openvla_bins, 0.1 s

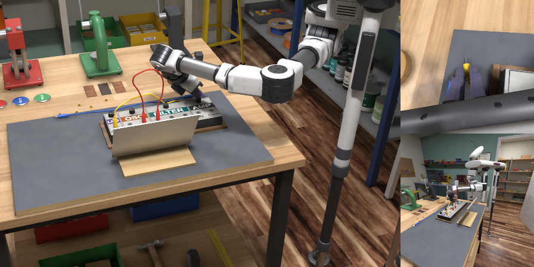R -3 -125 1768, 48 44 76, 62 44 -65, 11. Base. Camera 909, 2 -83 -55

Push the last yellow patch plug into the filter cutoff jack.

127 120 122 121 117 130 0 128 128 128
